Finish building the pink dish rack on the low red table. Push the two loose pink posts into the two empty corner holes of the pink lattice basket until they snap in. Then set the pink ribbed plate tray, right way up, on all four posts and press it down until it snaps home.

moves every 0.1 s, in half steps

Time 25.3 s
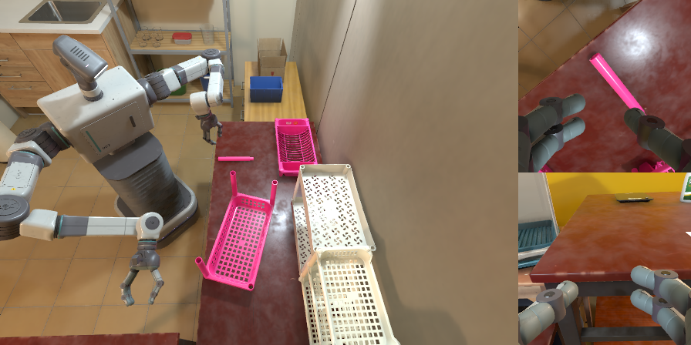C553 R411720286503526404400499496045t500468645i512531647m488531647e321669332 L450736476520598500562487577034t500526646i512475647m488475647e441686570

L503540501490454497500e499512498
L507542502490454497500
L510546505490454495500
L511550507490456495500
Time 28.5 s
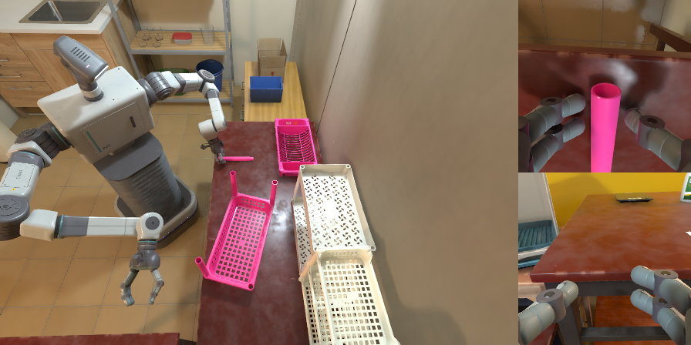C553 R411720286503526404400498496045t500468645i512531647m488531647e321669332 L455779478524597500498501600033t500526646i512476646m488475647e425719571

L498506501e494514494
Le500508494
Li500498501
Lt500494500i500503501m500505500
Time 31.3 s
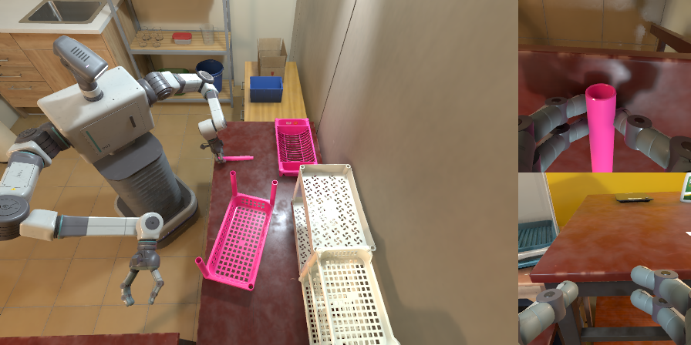C553 R411720286503526404400499496045t500468645i512531647m488531647e320669332 L455779478524597499498501600016t500514644i512480646m488481647e424720571

L492456496502504499500t500468480i500529487m500531484
L494440489501510497500t500472484i500525490m500528487
L500426481501518496500
L504416471500528494500
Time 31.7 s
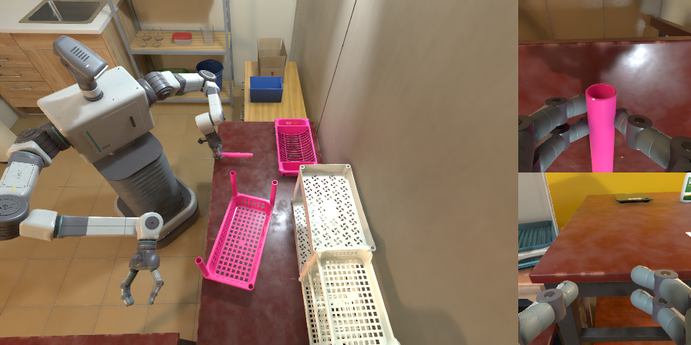C553 R411720286503526404400499496045t500468645i512531647m488531647e320669332 L454767475525597498506500600017t500515644i512480646m488481647e428718570

L507410461502536493500e565458474
L510408458501542491500e568446471
L512410457501542491500t500470483i500527489m500530486
L513418459501540491500t500466479i500530486m500533483
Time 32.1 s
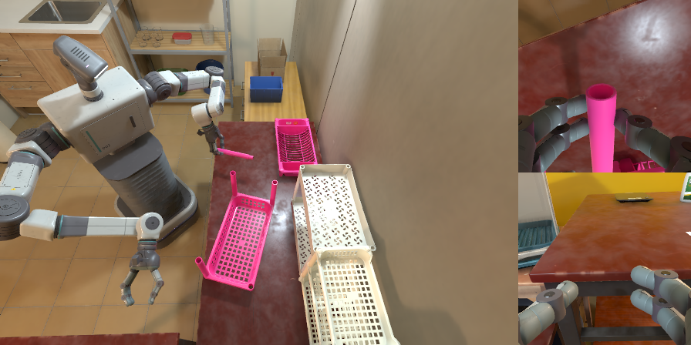C553 R411720286503526404400498496045t500468645i512531647m488531647e321669332 L457745465530595490538498592017t500515644i512480646m488481647e441708564

L514424461501538491500t500467479
L510430462501536491500t500471484i500525489m500528487e537472467
L510436462501534491500t500472484e530512459
L511442460501534491500e528526454
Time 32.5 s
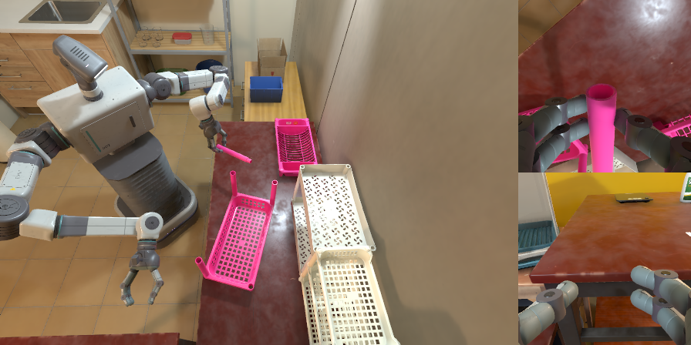C553 R411720286503526404400499496045t500468645i512531647m488531647e320669332 L460731456532593483562493578017t500515644i512480646m488481647e450701557

L511440454502538487500e532516448
L511436449503540484500e536506442
L513436448503540484500e533510439
L513436448503540484500e531504440
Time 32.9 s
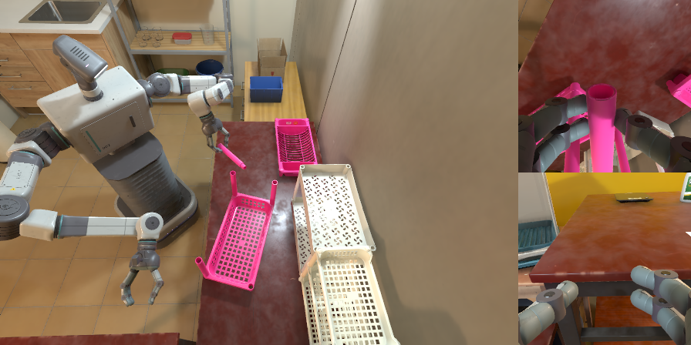C553 R411720286503526404400499496045t500468645i512531647m488531647e320669332 L463718445536590475581484556017t500515644i512480646m488481647e457703545

L513440448502542482500e527496446
L513444448502542482500e525498444
L514448444504540482500e523502441
L512456445505538479500e519504442
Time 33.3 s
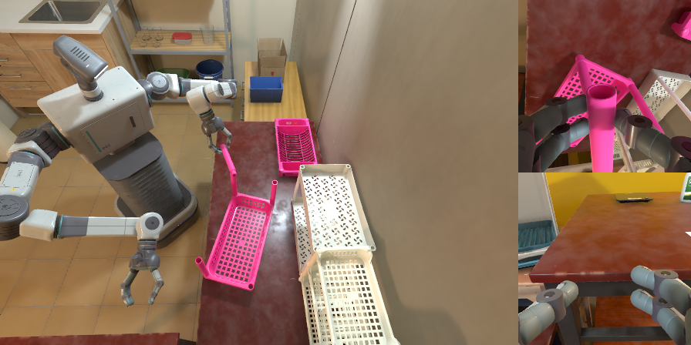C553 R411720286503526404400498496045t500468645i512531647m488531647e320669332 L466708434538587467591472532017t500515644i512480646m488481647e463703533

L512460445504538477500
L514464444504538477500
L514466444504538477500
L513466442504538477500
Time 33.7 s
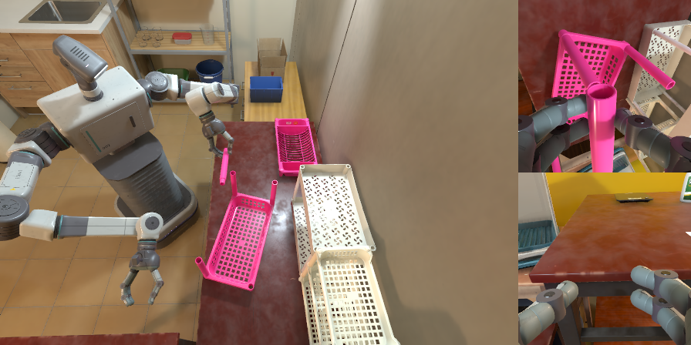C553 R411720286503526404400499496045t500468645i512531647m488531647e320669332 L470699420541581458589454500017t500515644i512480646m488481647e466702522

L513468442506538476500
L512472445506536476500
L513474442506534475500
L513480442505534473500
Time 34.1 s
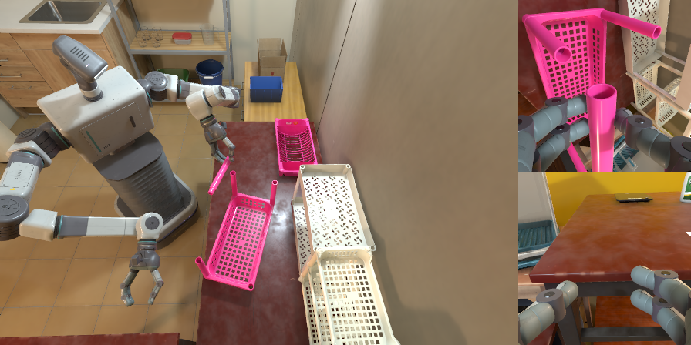C553 R411720286503526404400499496045t500468645i512531647m488531647e320669332 L473694408543576452578442477017t500515644i512480646m488481647e467700513

L512486440506534470500
L514488440506534470500t500471483i500527488m500530485
L512488438507532472500t500472485i500525489m500528486
L512490438506532470500t500469482i500528487m500531484
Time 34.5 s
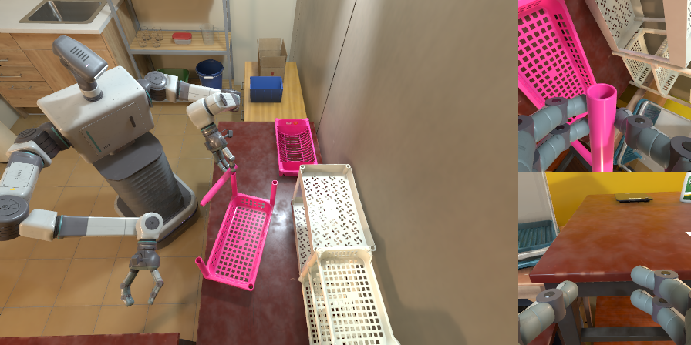C553 R411720286503526404400499496045t500468645i512531647m488531647e320669332 L477692392546569444552428454017t500515644i512480646m488481646e468698506

L512492440506532470500t500470483i500527488m500530485
L514494440506532470500t500467480i500530486m500533483
L515496437508530469500t500463476i500533484m500536481
L514502438507530468500t500462474i500534482m500537479
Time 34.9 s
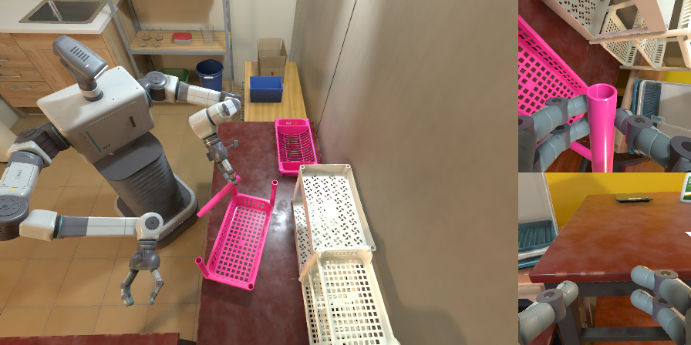C553 R411720286503526404400499496045t500468645i512531647m488531647e320669332 L481691378547562437521423440017t500515644i512481646m488482646e468697499

L513506436507528466500t500464477i500532484m500535481
L513510436509526465500
L513512436509526465500t500462474i500534482m500537479
L513512436509526465500
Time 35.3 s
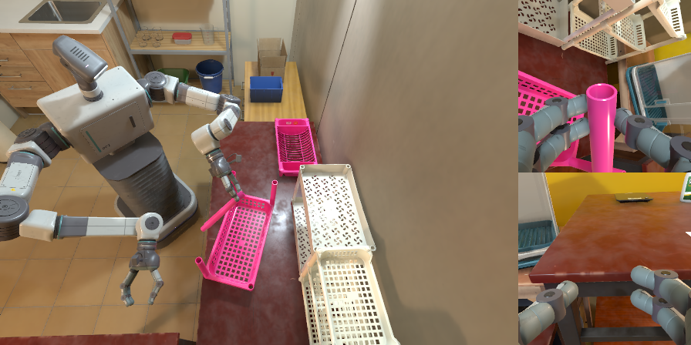C553 R411720286503526404400499496045t500468645i512531647m488531647e320669332 L485694363548554431488426434016t500515644i512481646m488482646e467697492

L514512438507524466500
L514512438507524466500
L511510447506522470500
L508506457506518476500
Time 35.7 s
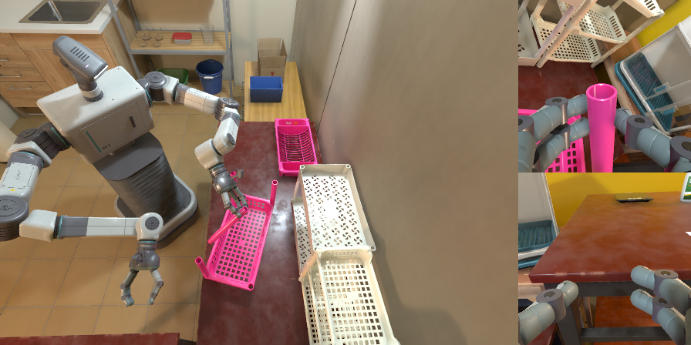C553 R411720286503526404400499496045t500468645i512531647m488531647e320669332 L488697350548547426460436434016t500515644i512481646m488482646e466696485

L507504472503512484500
L503500484501508491500t500467480i500530486m500533483
Lt500472485i500526489m500529486
L498496501499500498500t500473485i500525489
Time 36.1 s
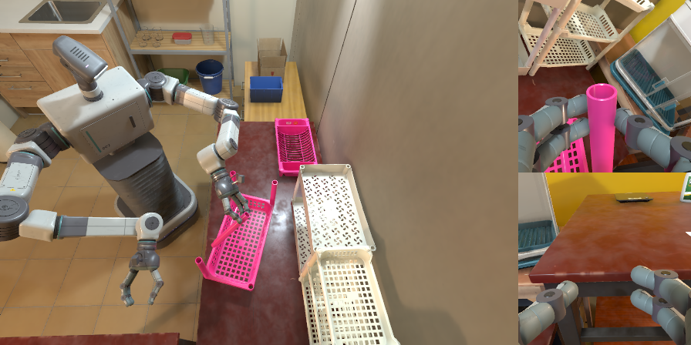C553 R411720286503526404400499496045t500468645i512531647m488531647e320668332 L489697346547545424453440436017t500515645i512481646m488482646e465696482

Lm500528486
hold
L498498501
L500500494501502496500
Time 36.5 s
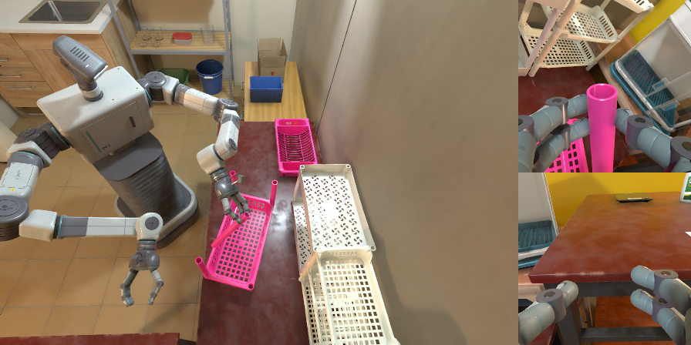C553 R411720286503526404400499496045t500468645i512531647m488531647e320668332 L489698346547544424452440436017t500515645i512481646m488482646e465696482

L503506484503504490500
L505514466506508481500
L505520449507512472500
L508526435510516464500
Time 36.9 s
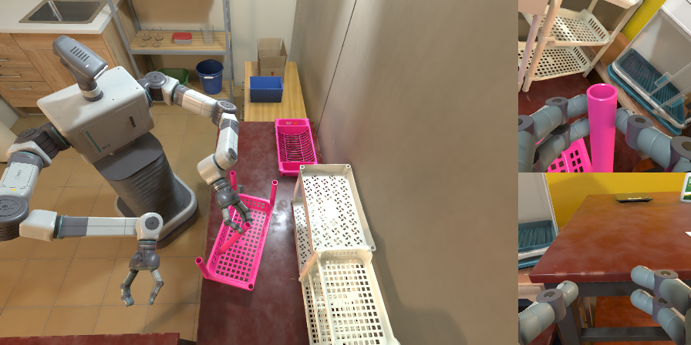C553 R411720286503526404400499496045t500468645i512531647m488531647e320669332 L490702337549540422439452437017t500515645i512481646m488482646e463696477

L510532428513518459500t500470484i500527488m500529486
L512534428513518459500
L511534426512520457500t500467480i500530486m500533483
L510532428510518458500t500463476i500532483m500535480
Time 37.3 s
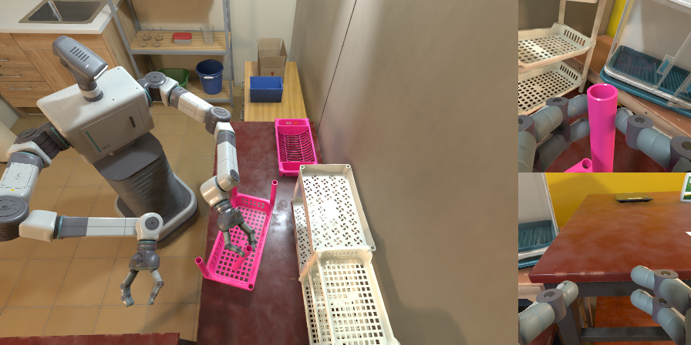C553 R411720286503526404400499496045t500468645i512531647m488531647e320668332 L493709322549534420422477442017t500515645i512481646m488482646e458694464

L511534430511518460500t500462474i500534482m500537479
L509532443509514467500
L507530459506510475500
L503528478503508484500
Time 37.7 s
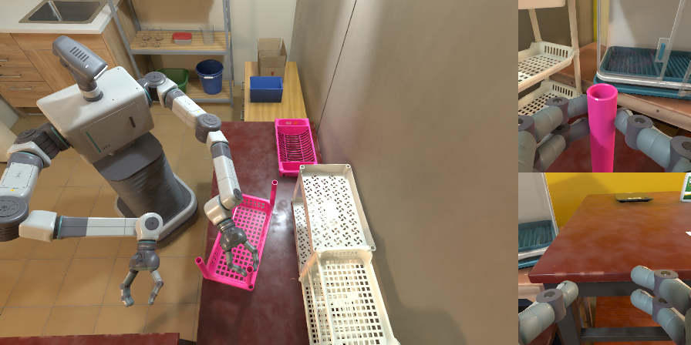C553 R411720286503526404400499496045t500468645i512531647m488531647e320668332 L495717307548527416413504452016t500515644i512481646m488482646e448693451

L499524492502504493500t500464477i500532484m500535481
L498516501t500469482i500528487m500531485
L498508505t500473486i500525489m500528487
L496502506
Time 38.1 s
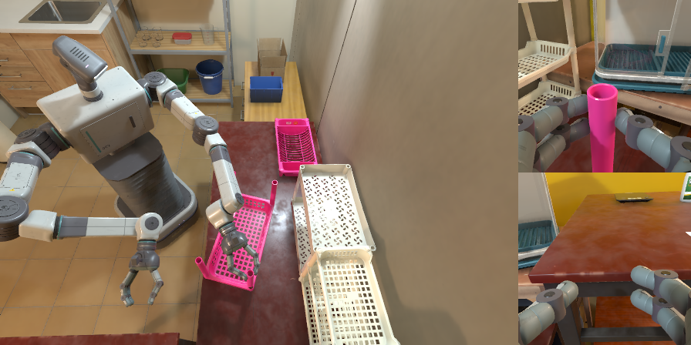C553 R411720286503526404400499496045t500468645i512531647m488531647e320668332 L496721306547527416412505453017t500515645i512481646m488482646e445694448

hold
hold
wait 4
L495496508
L496496512
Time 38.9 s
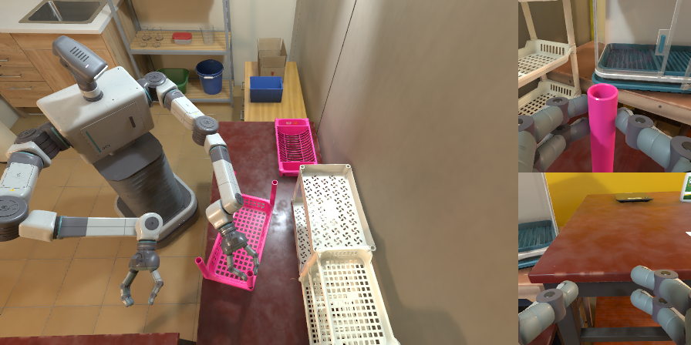C553 R411720286503526404400499496045t500468645i512531647m488531647e320668332 L496721306547527416412505452017t500516645i512481646m488482646e446694448

L495498510
hold
hold
hold
hold
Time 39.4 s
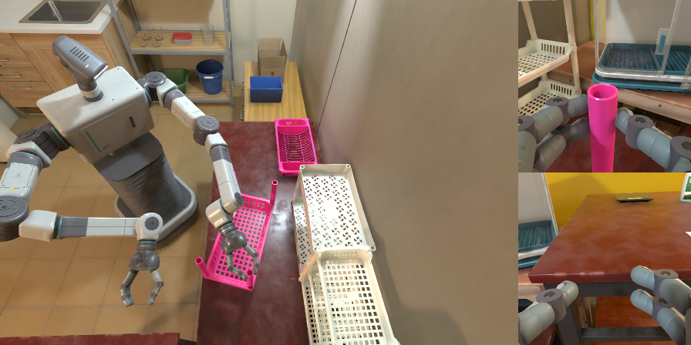C553 R411720286503526404400499496045t500468645i512531647m488531647e320668332 L496721307547527416412505452017t500516645i512481646m488482646e446694449

L498496505499500498500
L498496505497500499500
hold
L498498505497500499500
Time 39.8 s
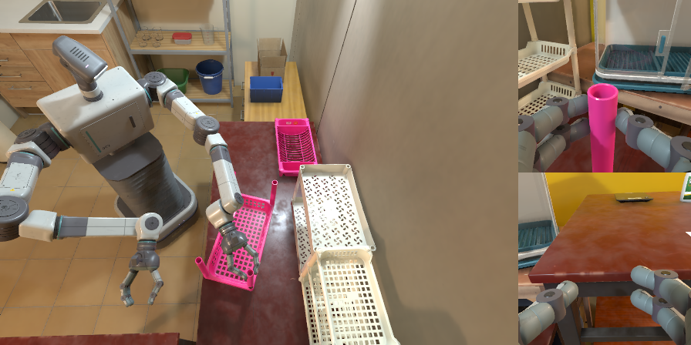C553 R411720286503526404400499496045t500468645i512531647m488531647e320668332 L496721307547526416412505452017t500516645i512481646m488482646e446694449

L498498505496500499500
hold
L498502505
L496506506
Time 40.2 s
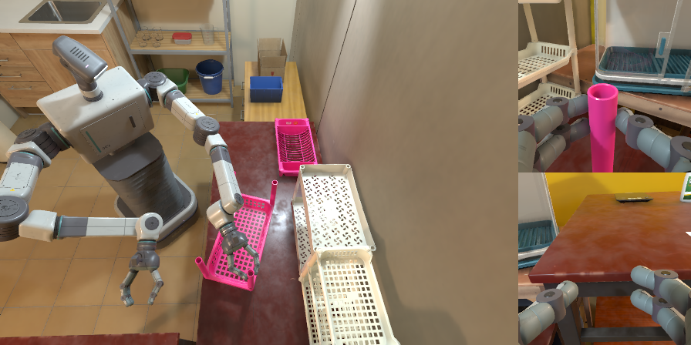C553 R411720286503526404400499496045t500468645i512531647m488531647e320668332 L496722307547524415412505452017t500516645i512481646m488482646e446695449

L496508506
L496506506
L496506506
L496506506
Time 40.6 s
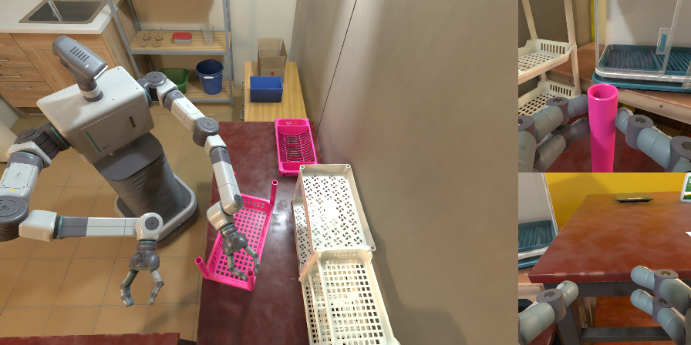C553 R411720286503526404400499496045t500468645i512531647m488531647e320668332 L496724307547524415412505452017t500516645i512481646m488482646e445696448

L496508506
L496508506
L496506506
L496504508
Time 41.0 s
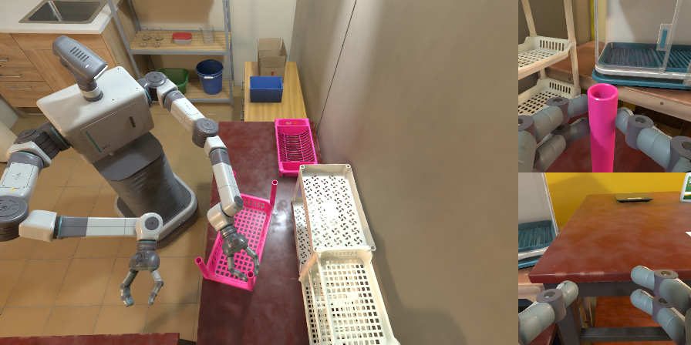C553 R411720286503526404400499496045t500468645i512531647m488531647e320668332 L496726307547524415412505452017t500516645i512481646m488482646e445697448

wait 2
L496496506
hold
L496498506
L496500506
L496502506
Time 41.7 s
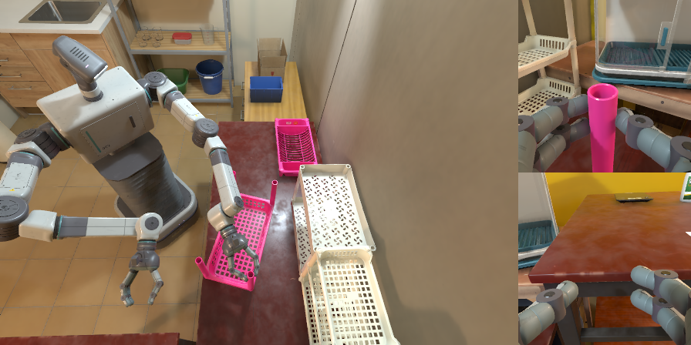C553 R411720286503526404400499496045t500468645i512531647m488531647e320668332 L496727307547524415412505452017t500516645i512481646m488482646e445697448

L496506506
L496510506
L496516508t500469482i500527487m500530485
L496520508t500465479i500530485m500533483
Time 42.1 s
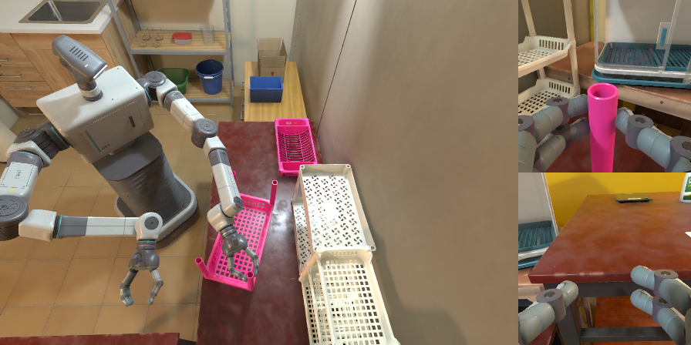C553 R411720286503526404400499496045t500468645i512531647m488531647e320668332 L496727307547523415412505453017t500515645i512481645m488482646e444698447

L498526507t500462475i500533482m500536480
L500530506i500534482
L500532506t500460471i500532484m500535482
L498532507
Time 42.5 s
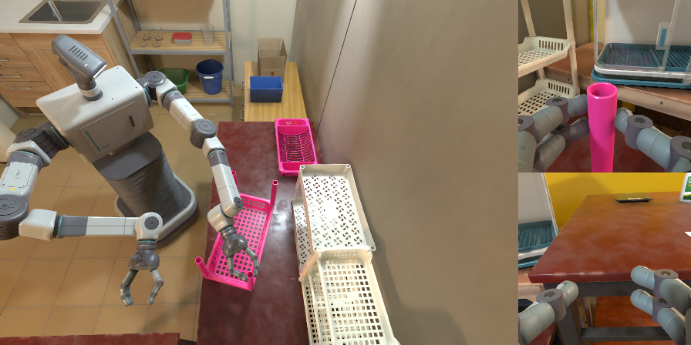C553 R411720286503526404400499496045t500468645i512531647m488531647e321669333 L496728307547522415412505453016t500515644i512481645m488482646e443698447

hold
hold
L498528507
L499524509
L499518509
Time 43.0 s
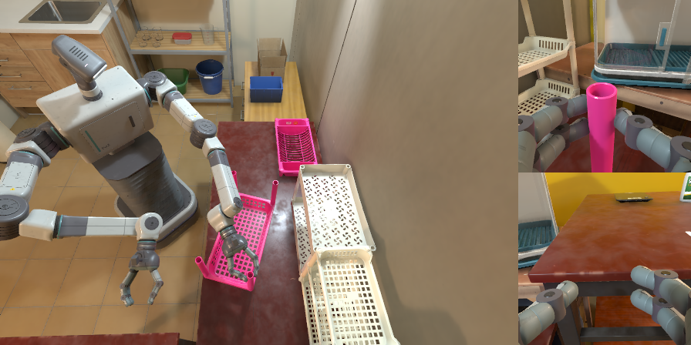C553 R411721286503526404400499496045t500468645i512531647m488531647e321669333 L496728307547522415412505453016t500515644i512481646m488482646e443698447

L499510509
L498502507
L498496507
L496492508
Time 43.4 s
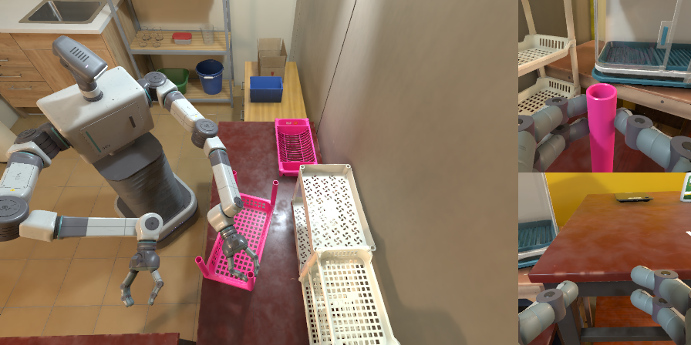C553 R411721286503526404400499496045t500468645i512531647m488531647e320669332 L496728307547524415412505452016t500515644i512481646m488482646e444698447

L496490508
Lt500463474i500531485m500534483
Lt500467479i500527488m500530486
Lt500471483i500524490m500526488
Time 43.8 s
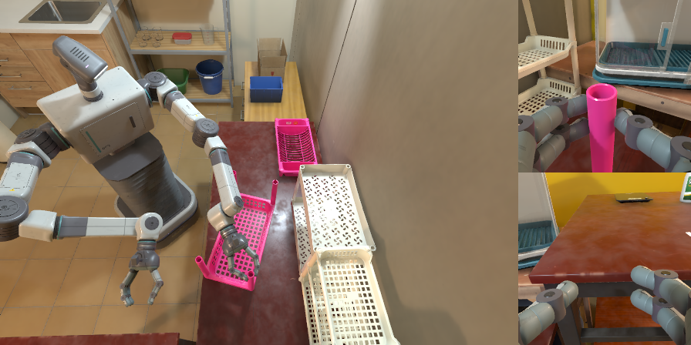C553 R411720286503526404400499496045t500468645i512531647m488531647e320668332 L496727307547524415412505452017t500515644i512481646m488482646e445697448

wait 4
L493498505
hold
hold
hold
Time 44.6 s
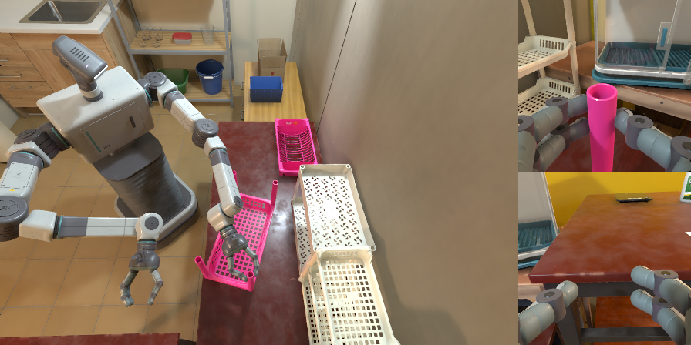C553 R411720286503526404400499496045t500468645i512531647m488531647e320668332 L496727307547524415412505452017t500515644i512481646m488482646e445697448

L496502508
L496506508t500477488i500518493m500520492
Lt500492497i500506498m500507498
L496500506t500501500i500499500m500499500
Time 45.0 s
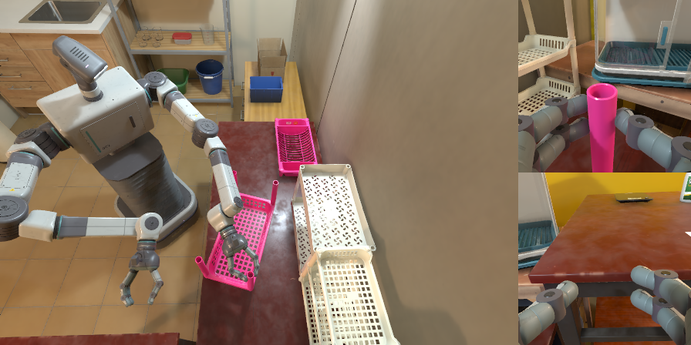C553 R411720286503526404400499496045t500468645i512531647m488531647e320668332 L496728307547524415412505452019t500516645i512480646m488481647e444698448

Lt500501500i500499500m500499500
Lt500501500i500499500m500499500
L496500506t500502500i500498500m500498500
Lt500506500i500495500m500495500
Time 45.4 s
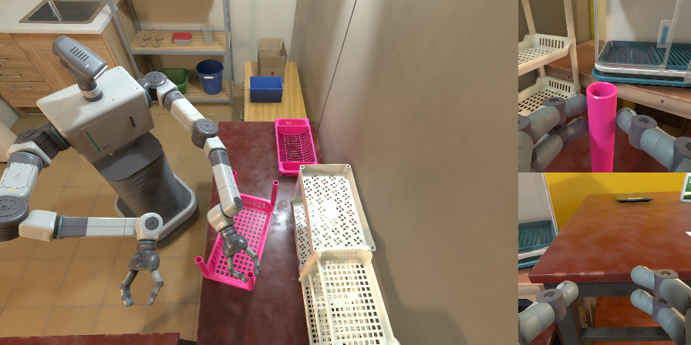C553 R411720286503526404400499496045t500468645i512531647m488531647e320668332 L496728307547524415412505452024t500519645i512478646m488478647e444698448

Lt500508500i500495500
Li500497501m500497500
Li500500501
Lt500501501
Li500501500
hold
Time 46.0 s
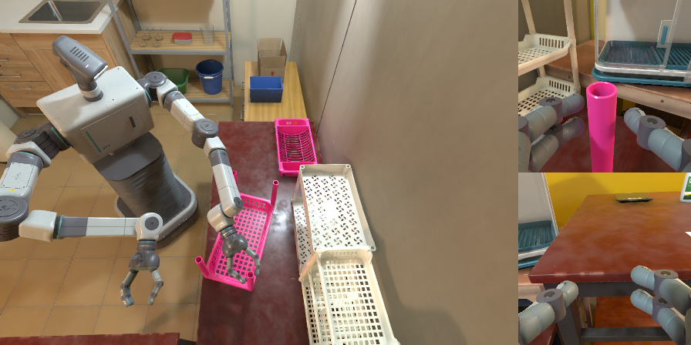C553 R411720286503526404400499496045t500468645i512531647m488531647e320668332 L496728307547524415412505452034t500526646i512475647m488475647e444698448

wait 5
L496496508
hold
hold
hold
L493496511t500505500i500495500m500495500
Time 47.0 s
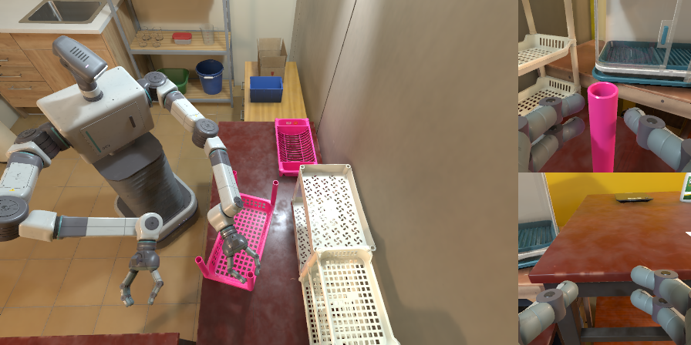C553 R411720286503526404400499496045t500468645i512531647m488531647e320668332 L496728307547524415412505452034t500526646i512475647m488475647e445698448

L488492519t500506500i500494500m500494500
L480484533
L476478545
L474472556
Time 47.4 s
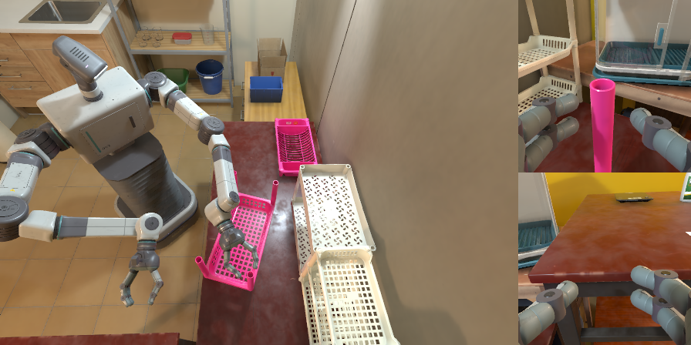C553 R411720286503526404400499496045t500468645i512531647m488531647e320668332 L493725313547524415412505452045t500532646i512469647m488469647e451701457

L473472567501498502500t500502500i500498500m500498500
L482472581502496506500t500508500i500493500m500493500
L491472593503494509500t500513500i500488500m500488500
L501472602504492511500t500516500i500484500m500484500e538492582
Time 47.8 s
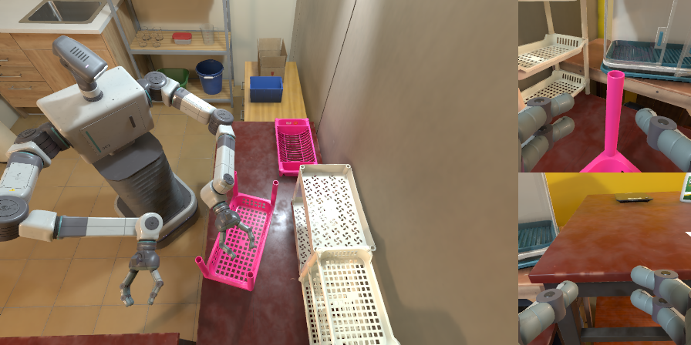C553 R411720286503526404400499496045t500468645i512531647m488531647e320668332 L489720327549526417413503450054t500536646i512465647m488465647e460704474

L504474611503490514500t500515500i500485500m500485500e534488588
L509476612504490516500
L510474616505490515500
L512478615505490515500
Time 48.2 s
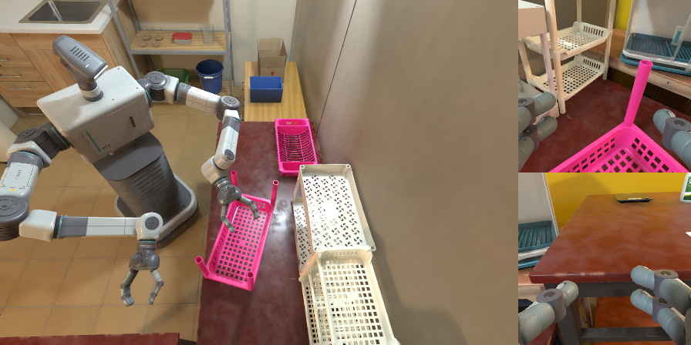C553 R411720286503526404400499496045t500468645i512531647m488531647e320668332 L491715354552534422418495443087t500553646i512449647m488449647e467701495

L514480614505488515500
L516484615505488515500
L517486613505488515500
L520486614506488517500
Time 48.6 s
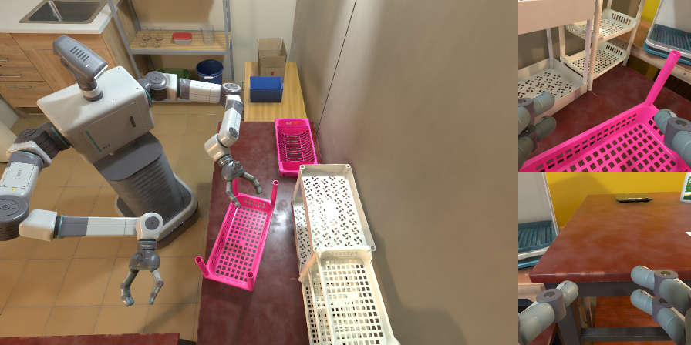C553 R411720286503526404400499496045t500468645i512531647m488531647e320669332 L494712379554543428424489436088t500553646i512449647m488449647e468697516

L520488614506490517500
L520490614504490516500
L523492615504488516500
L526496612506488517500
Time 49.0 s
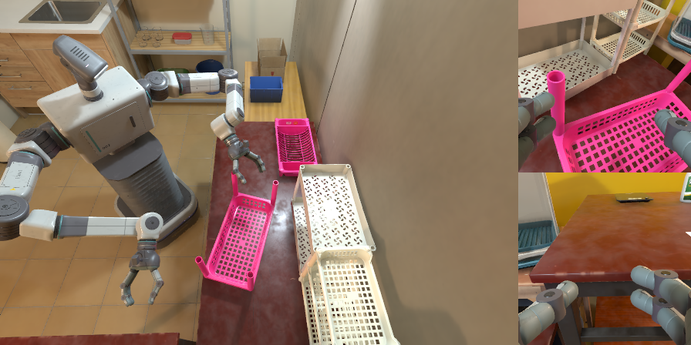C553 R411720286503526404400499496045t500468645i512531647m488531647e320669332 L498711402554551433430483430088t500553646i512449647m488449647e463691537

L525500610506488517500
L526502612505488515500
L528502613505488515500
L529504611506488517500
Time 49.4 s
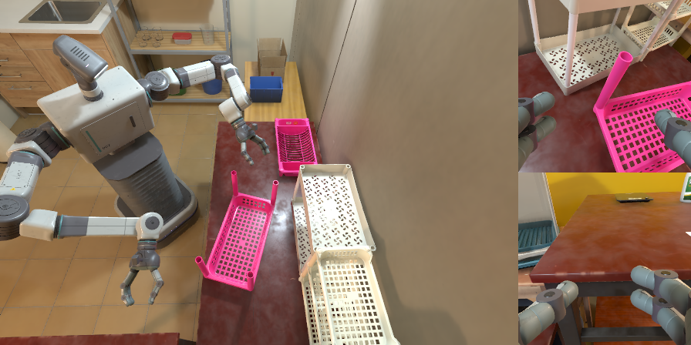C553 R411720286503526404400499496045t500468645i512531647m488531647e320669332 L505712430553561441441477423088t500553646i512449647m488449647e454684556

L531506608505490515500
L531512608505490515500
L533514609505488515500e453476547
L535516609506488517500
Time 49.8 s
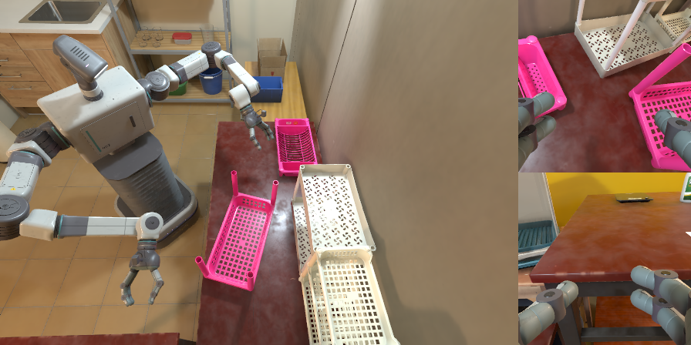C553 R411720286503526404400499496045t500468645i512531647m488531647e320669332 L512715454550569448450474417088t500553646i512449647m488449647e442676569

L536516606505488515500
L536520604505488515500
L538522605505488515500
L539524603505490515500
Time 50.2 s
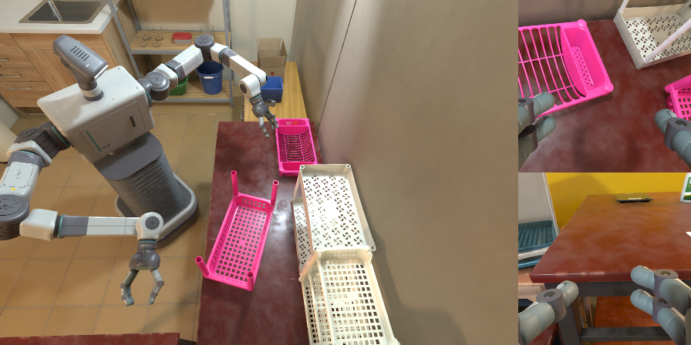C553 R411720286503526404400499496045t500468645i512531647m488531647e320669332 L520720474546576454460472413088t500553646i512449647m488449647e433671576

L541530602505490515500
L542530600505488515500
L543530601505488515500e504510499
L542532600505488515500
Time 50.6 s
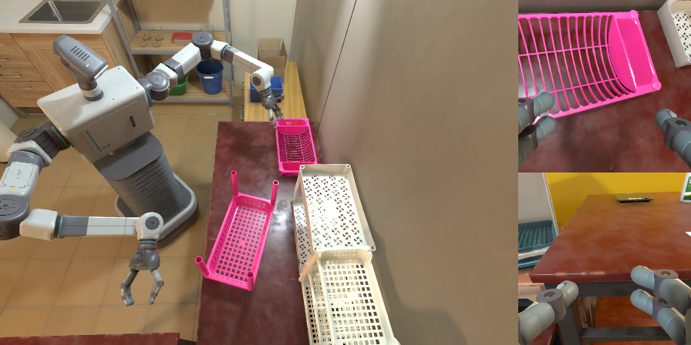C553 R411720286503526404400499496045t500468645i512531647m488531647e320669332 L531728500539584462472471408088t500553646i512449647m488449647e430671577

L545534594505488515500
L547538596505488515500
L547540596505490513500
L549542593505490513500
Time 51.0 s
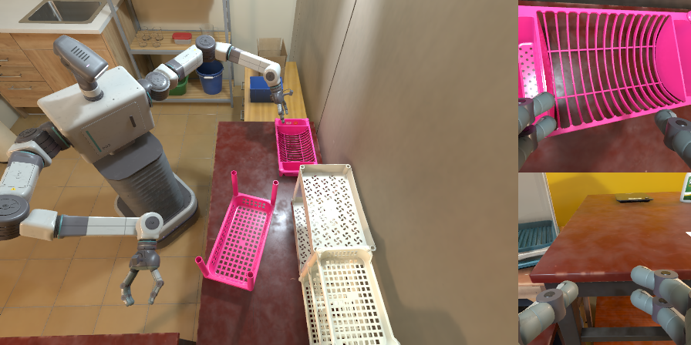C553 R411720286503526404400499496045t500468645i512531647m488531647e320669332 L541737521532589468483472406088t500553646i512449647m488449647e435673575

L548544591507488512500
L545546584507488512500
L536546570504490511500
L525544551503494508500
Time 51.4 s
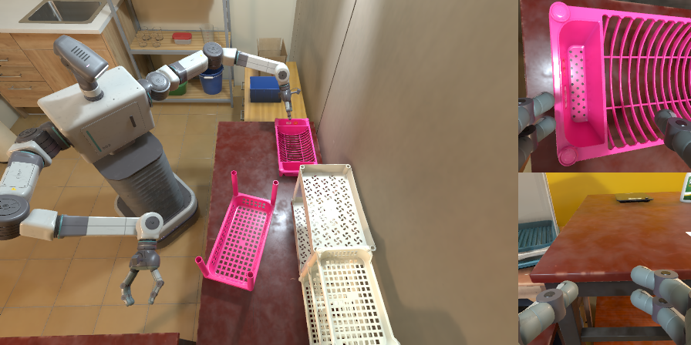C553 R411720286503526404400498496045t500468645i512531647m488531647e320669332 L551748540525593473494474404088t500553646i512448647m488449647e443679568

L513540531503496503500
L505528513
L499518504
hold
